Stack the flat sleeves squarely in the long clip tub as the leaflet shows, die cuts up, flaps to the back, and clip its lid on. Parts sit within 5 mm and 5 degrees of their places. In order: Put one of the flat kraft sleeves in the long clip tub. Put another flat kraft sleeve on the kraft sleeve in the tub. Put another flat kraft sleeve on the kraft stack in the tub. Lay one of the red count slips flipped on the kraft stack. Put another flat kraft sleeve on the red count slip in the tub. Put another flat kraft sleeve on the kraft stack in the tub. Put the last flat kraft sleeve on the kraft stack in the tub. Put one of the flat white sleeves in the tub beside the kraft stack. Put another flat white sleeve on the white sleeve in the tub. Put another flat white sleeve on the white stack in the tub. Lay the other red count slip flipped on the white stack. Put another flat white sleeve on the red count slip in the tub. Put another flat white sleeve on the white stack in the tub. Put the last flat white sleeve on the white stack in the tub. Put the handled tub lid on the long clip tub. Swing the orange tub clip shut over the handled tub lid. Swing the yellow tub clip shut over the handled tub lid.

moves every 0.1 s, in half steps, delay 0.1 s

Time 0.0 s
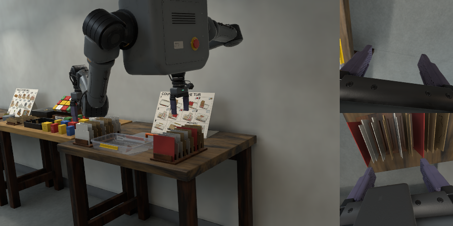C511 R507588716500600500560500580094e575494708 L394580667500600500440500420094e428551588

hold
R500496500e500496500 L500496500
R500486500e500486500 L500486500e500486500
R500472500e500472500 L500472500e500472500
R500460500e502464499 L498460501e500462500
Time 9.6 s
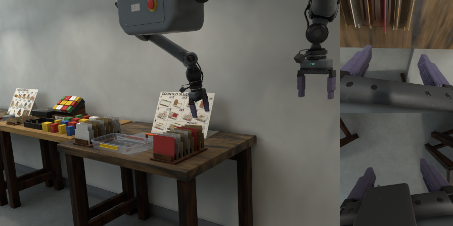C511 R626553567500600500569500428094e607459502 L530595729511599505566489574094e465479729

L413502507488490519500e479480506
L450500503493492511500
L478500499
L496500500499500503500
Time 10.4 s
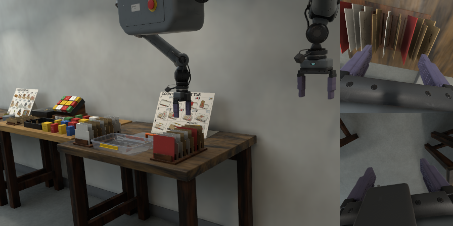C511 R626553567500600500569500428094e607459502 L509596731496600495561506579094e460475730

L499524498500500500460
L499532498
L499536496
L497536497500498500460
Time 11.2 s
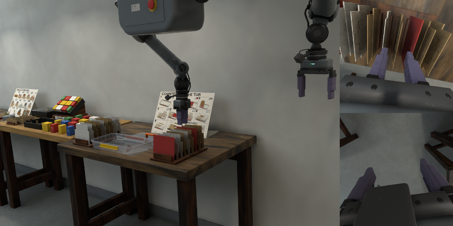C511 R626553567500600500569500428094e607459502 L509607731497600495560506580028e463481728

hold
hold
L499518498501500502500
L499538496
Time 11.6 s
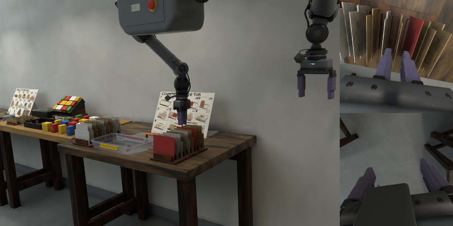C511 R626553567500600500569500428094e607459502 L509608731497600495560506580022e463482728

L500542494
L499536498
L500520500
hold
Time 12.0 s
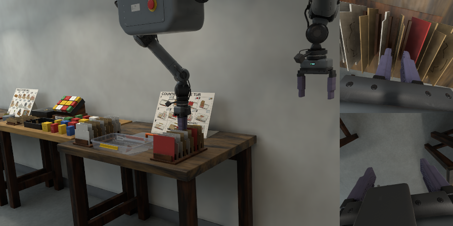C511 R626553567500600500569500428094e607459502 L508617730496600495560507580022e467487725

hold
L501500502502500499478
hold
hold
hold
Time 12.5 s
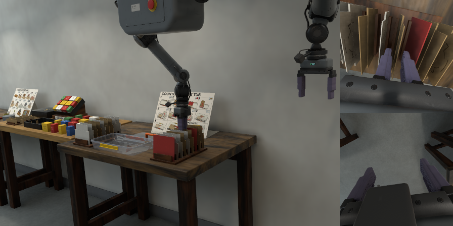C511 R626553567500600500569500428094e607459502 L509617730496600496560506580022e467488725

hold
hold
hold
hold
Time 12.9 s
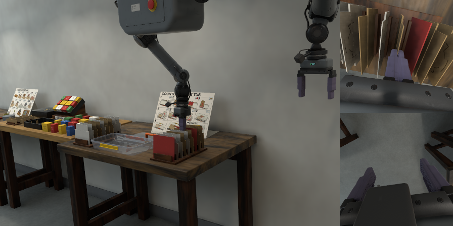C511 R626553567500600500569500428094e607459502 L509617730496600496560506580001e467488725

Re497508499
Re492524496
Re486536492
R498500501e490530497 L500496500
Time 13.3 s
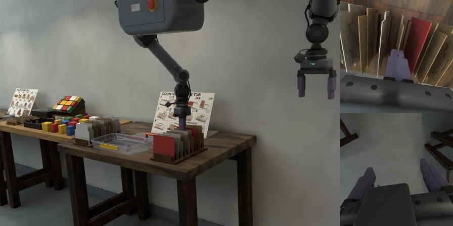C511 R626553567500600500569500428094e606461501 L509617730496600496560506580000e467488725

R493502511502494499500e501506502 L500476500e495480510
R486504524506484500500e507494506 L500450504
R472504546511472500500e505510507 L485416518
R460506566515460501500 L467394531
